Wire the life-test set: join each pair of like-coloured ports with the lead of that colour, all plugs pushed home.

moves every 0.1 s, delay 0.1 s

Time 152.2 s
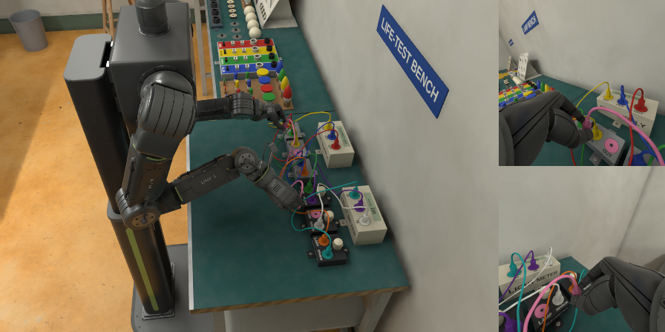C545 R535727441552582523551492414004t514528604i514550606m506538552r492536547l482535542e432705420 L531728521556582488468508406003t513472604i514450606m506462553r491464547l482465543e427707517

R516523518510519495500e529508508 L520523495492481492500e528506504
R512528515507517496500t501512496i501489496e526506507 L516527496494483494500t501487495i502513495e525505503
R509531512505511497500t502515495i502486495e523505501 L512528497497489496500t501484495i502515494e520503502
R507531508t502517494i503484494e519503499 L509529498t502482493i503518493e517502506
R505528506t502519493i503482493e513502498 L506526498t502480492i503519492e512502507
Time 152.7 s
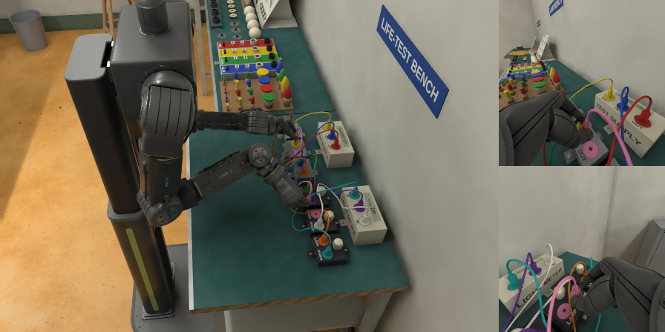C545 R541737447562576519529500404004t514528604i513549605m506538552r492536547l482535542e442708422 L539737519565576495491500400003t513472604i513450606m506462553r491464547l482465543e435708518

R503523504500500500500t502521491i504480491e509501501 L504523499t502478491i503522491e509501506
R506515503t502523490i504478489e510501503 L502514500t503476489i501524488
R511507502t502520492i504480491e513501504 L500507500t504483494i499519492
R515502502t500513495i502487495e516502502 Lt505489497i500512496
R515499502t500510497i502490497e518502500 Li502511496
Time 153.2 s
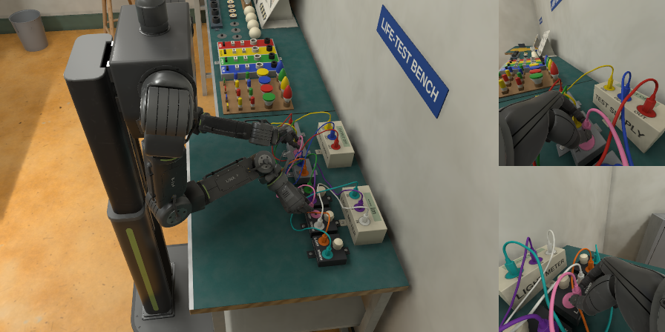C545 R545746449563575518528500404003t515528604i513549605m506538552r492536547l482535542e449709423 L541746519566575495492500400002t513471604i513451606m506462553r491464547l482465543e439709520

R510499501e514502499 Lt501488496
R505499500t499510497i502488496
L499499500500499500500
hold
hold
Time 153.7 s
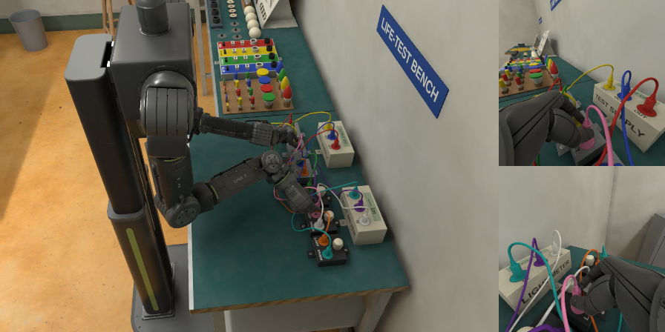C545 R549746450563575518528500404004t513528604i513549606m506538552r492536547l482535542e452709422 L541746519566575495493500400003t515471605i513450606m506462553r491464547l482465543e439709520

hold
hold
L498499499
R498499499 Lt499488496
hold
hold
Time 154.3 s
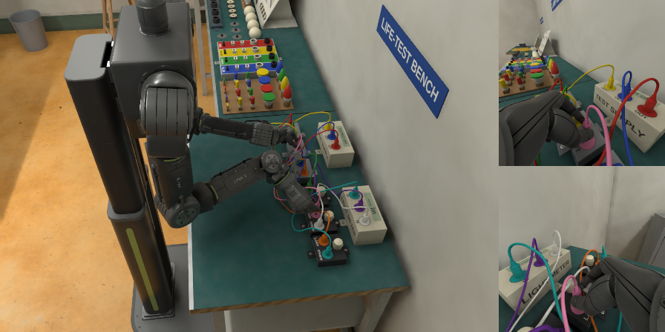C545 R549746449563575518528500404004t513528604i513549606m506538552r492536547l482535542e452709422 L541746519566575496493500400003t515471605i513450606m506462553r491464547l482465543e439709520

hold
R499502498 L499501500
R499504497 L499502500
R499506497 L499504500
R499506499 L499506500
R499506500 L499506499
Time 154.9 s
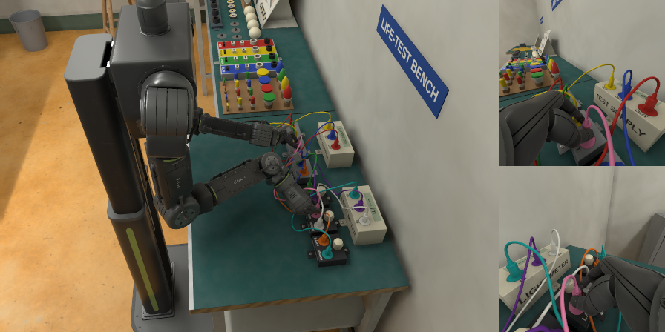C545 R549747449563576518528500404004t513528604i513549606m506538552r492536547l482535542e452709421 L541747519566575496493500400003t514471605i513450606m506462553r491464547l482465543e439709520

R499505501 L499505498t498488496i502512496
Rt500512496i502486495 L499504497
R499503500t500515495i503484494 Li502513496
R499502500t500517494i503482493 Lt500485494i503516494
Rt501519493i504480491 Lt500483493i503518493
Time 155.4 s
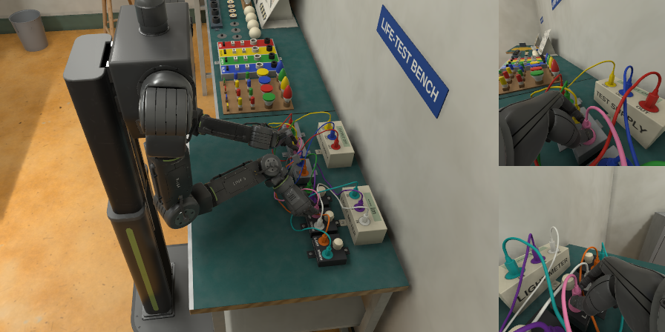C545 R548748449563575518528500404003t514528604i513549606m506538552r492536547l482535542e452709422 L541749518566575496493500400003t513471604i513450606m506462553r491464547l482465543e439709519

Rt501521492i504478490 Lt501481492i504520491
Rt502524490i505476488 Lt501479491i504522490
Rt502525489i505475487 Lt502475488i505526487
R500502500t503532483i507468481 L501501500t503468483i507532482
Rt503533483i507468480 L501502500t504467482i507533481
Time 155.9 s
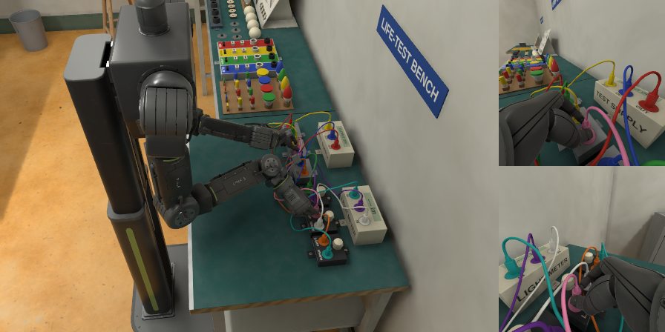C545 R548748449563575518528500404003t514528604i513548605m506538552r492536547l482535542e452709422 L541749518566575496493500400002t513471604i513451606m506462553r491464547l482465543e439709519

R501504501i507467480 L501504500
R501507501t503533483 L501506499i507533480
R501509501 L501508499
R500510501 L501509499i507534479
R500509501
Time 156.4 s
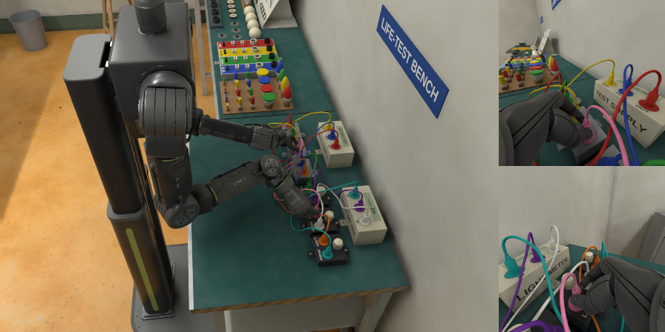C545 R548750449564575518528500404002t515529604i514548605m506538552r492536547l482535542e452709422 L541750518566575496493500400001t514470604i513450606m506462553r491464547l482465543e440709519

hold
hold
R501503500 L501506499
R501501500 L501507499
R501500500t501525489i505475487m500499502r500499501l500500501
R501500501t499508497i501493496m500500504r500498505l501499503
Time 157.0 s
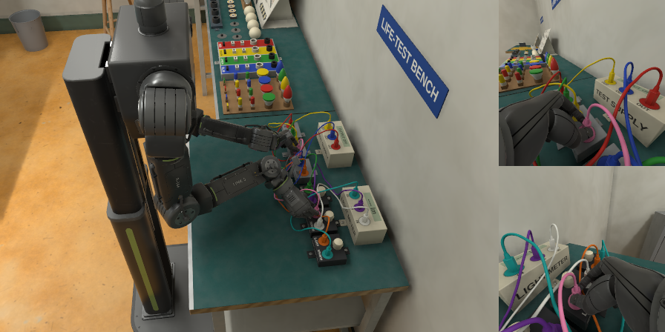C545 R548750449563575518528500404002t515529604i514548605m506538552r492536547l482535542e452709422 L541750518566575496493501400001t515470604i514450606m506462553r491464547l482465543e440709519

R500500501t498496500i499506500m499499508r500499506l501498506 L501503499
R500499500t498494500i499508500m499499505r500498507l500499504 L501500499
R497495499t498493500i499507500m500500503 L501499499t501476489i504526487m500500502r500500501l500500501
R493490497t499496500i500505500m500500502l500500501 L500499499t499493497i501509496m500500504r500501503l501502505
R488482496i500502500l501499503 L500499499t499506500i499496499m500502507r501502507l501502504
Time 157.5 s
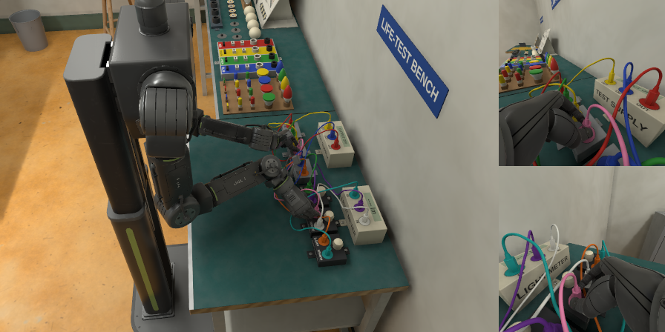C545 R548749449563575518528500404011t513523604i513556605m505537559r492533555l482534547e451709422 L541750518566575496493500400001t514470604i514450606m506463554r491464547l482465543e440709519

R485476495t500501500i500500501m500500502 Lt499508501i499494500m499501507r500501505l501502506
R485470494500495501500i500499500l500500501e486498485 L496495500t499508501i499494500
R486468494499490502500m500500501e488498477 L492489500t499505501m500500502r500500502l500500502
R486468492499485503500 L487481501t500501500i500499500m500500501l500500501
R483471491498483503500 L484474501500501500500r500500502
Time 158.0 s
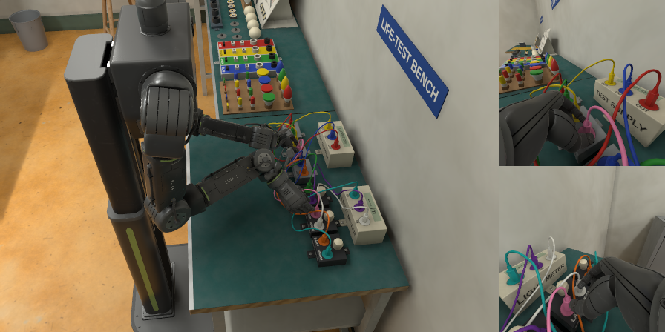C545 R542738447560577522535500406011t513523604i513556605m505537562r492533555l482533550e445708415 L540748518566575496493500400012t513478605i513443605m505464562r492466554l482467549e437709519

R479478488498483503500l500500501 L482466502500506501500i500501500e480497513
R474485485498483503500t500498500i500502500e476489465 L480461504500511503500t500501500i500499500r500500501e477496522
R471492483498483503500e469486467 L474464508501517504500e471493534
R469496483498483503500 L467471511501521504500e463488542
R469500482498484502500 L459483513501523504500e455482545
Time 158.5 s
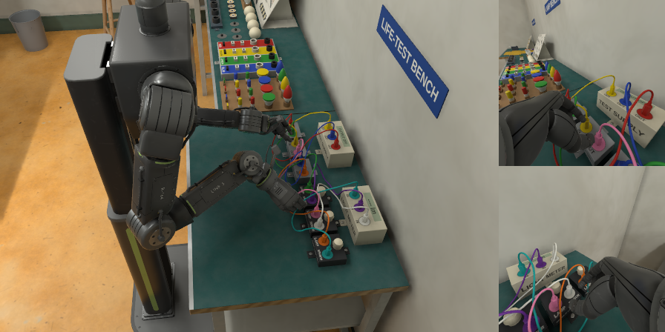C545 R532730441549580535558500418013t512521604i513557605m505537562r492533555l482533550e434704400 L531734520562578487479500402013t513478604i513443605m505464562r492466555l482468550e426706529

R469502482498484502500 L456492514501524504500
R470504482498484502500 L454499515502523504500
R471504483497483502500 L454503515502523504500
R471505483497483502500 L454506515503523504500
R471506482497483502500 L455508515503524504500e473446561
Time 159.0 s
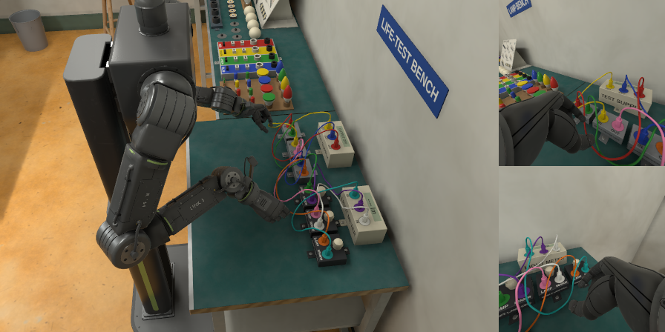C545 R518732434537583542576500435014t512521604i513558605m505537562r492533555l482533550e426692379 L512731526549582470447500415013t513479604i513443605m505464562r492466555l482468550e407692553

R471507483497483503500 L458508514503524504500
R472508483497484503500e500461459 L463508513503523504500
R476507486497484502500e505464463 L470507510503521504500
R481505488497484502500e509469469 L478506508503518503500
R488503493498489501500e508480480 L487504504502512502500
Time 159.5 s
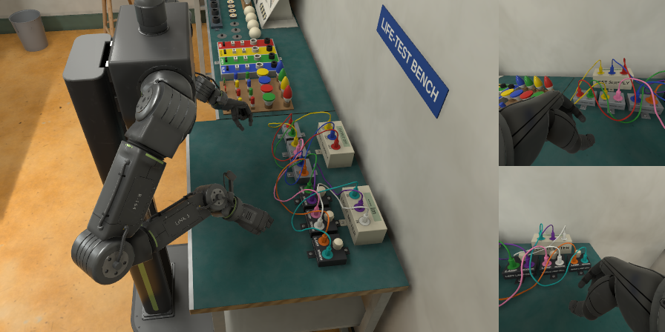C545 R507734428524586546589500453014t512521604i513558605m505537562r492533555l482533550e425678365 L496734531534585460423500436013t513479604i513443605m505464562r492466555l482468550e402674571

R495502497499494501500e505490490
R499501499
hold
hold
hold
